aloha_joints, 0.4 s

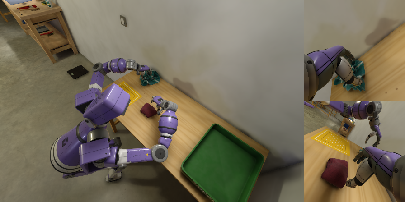R joints 119 20 -67 82 113 -68 -42, 524 95 907, -4 26 -97, -17 95 26, 70, tips 15 4 124, 21 89 125, 4 89 125, -13 90 122. L joints 138 78 -79 114 64 -81 52, 550 378 966, 16 6 -99, -94 -30 -17, 64, tips 15 -7 124, 21 -87 125, 4 -87 125, -12 -87 122. Torso joints 247. Base. Camera 254 -479 1778, 24 57 -79, 94 -35 3
[2.417, 1.368, -1.372, 1.988, 1.118, -1.415, 0.905, 0.67, 0.015, -0.007, 0.124, 0.021, -0.087, 0.125, 0.004, -0.087, 0.125, -0.012, -0.087, 0.122, 2.075, 0.346, -1.177, 1.436, 1.970, -1.186, -0.734, 0.73, 0.015, 0.004, 0.124, 0.021, 0.089, 0.125, 0.004, 0.089, 0.125, -0.013, 0.090, 0.122, 0.247, 0.000, 0.000, 0.000]

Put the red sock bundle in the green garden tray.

[2.417, 1.368, -1.372, 1.988, 1.118, -1.414, 0.905, 0.67, 0.015, -0.007, 0.124, 0.021, -0.087, 0.125, 0.004, -0.087, 0.125, -0.013, -0.087, 0.122, 1.975, 0.450, -1.240, 1.679, 1.807, -1.005, -0.548, 0.73, 0.015, 0.005, 0.124, 0.021, 0.089, 0.125, 0.004, 0.089, 0.125, -0.013, 0.089, 0.121, 0.247, 0.000, 0.000, 0.000]
